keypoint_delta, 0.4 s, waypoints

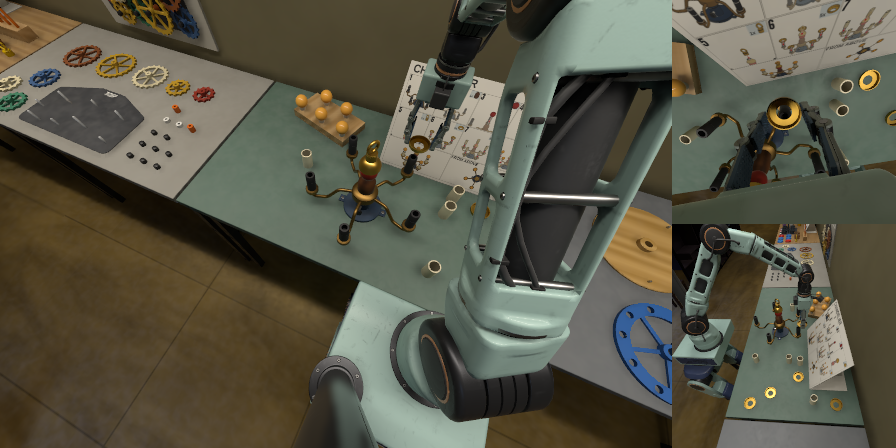R 229 492 493, 0 100 -1, 93 0 -36, 56. Base. Camera 683, 0 90 44, 100 0 0

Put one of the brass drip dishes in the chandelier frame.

R490522481505499500495499502 B500500500
